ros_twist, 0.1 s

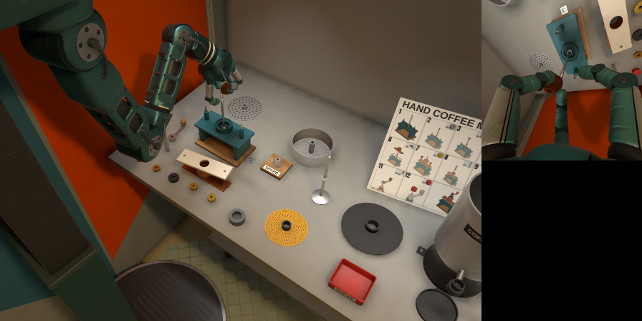R 481 55 1034, 26 11 -96, -67 73 -10, 36, tips 0 -20 151, 31 18 150, -20 12 152. Base. Camera -157 -611 1774, 48 45 -75, 67 -74 -2

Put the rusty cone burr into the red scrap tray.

twist: {linear: {x: -0.053, y: -0.208, z: -0.019}, angular: {x: -0.01, y: 0.04, z: -0.50}}
gripper: {position: 0.021}
thumb: {thumb_x: 0.000, thumb_y: 0.000, thumb_z: 0.000}
index: {index_x: 0.000, index_y: 0.000, index_z: 0.000}
middle: {middle_x: 0.000, middle_y: 0.000, middle_z: 0.000}
cmd_vel: {linear: {x: 0.000, y: 0.000}, angular: {z: 0.00}}
